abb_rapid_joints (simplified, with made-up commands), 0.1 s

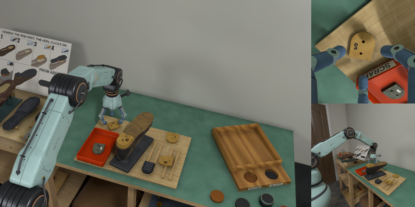R joints 22 45 66 3 61 151, 565 -235 64, -1 0 -100, -99 -10 1, 64, tips 0 -40 147, 35 20 147, -34 20 146. Torso joints 239. Base. Camera -627 -305 1141, 77 -8 -63, -5 -100 7
MoveAbsJ [21.8,45.1,65.7,3.5,60.9,151.0], v10, fine, tool0;
g_MoveTo 63.7;
Set_thumb [0.0,-39.7,146.9];
Set_index [34.6,19.8,146.8];
Set_middle [-34.4,20.0,146.4];
Set_torso [239.4];
Set_base [0.0,0.0,0.0];

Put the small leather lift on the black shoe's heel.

MoveAbsJ [21.9,47.5,62.9,3.7,61.1,160.3], v150, fine, tool0;
Set_thumb [0.0,-40.2,146.6];
Set_index [35.3,20.1,146.7];
Set_middle [-34.2,20.0,146.3];
